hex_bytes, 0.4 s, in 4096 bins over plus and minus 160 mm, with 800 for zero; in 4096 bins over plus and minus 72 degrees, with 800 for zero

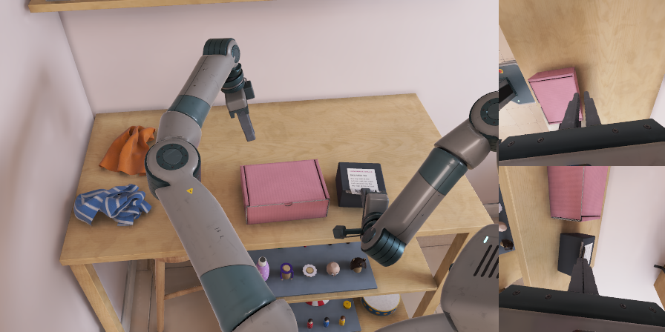R 295 880 770, 10 41 91, 3 -91 41, 0. L -9 792 914, 24 97 2, -11 0 99, 12. Base. Camera 1768, -1 71 71, 100 1 0

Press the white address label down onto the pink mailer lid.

7F9945745800800800FFF7FE7FB7FB800800800E7F800800800
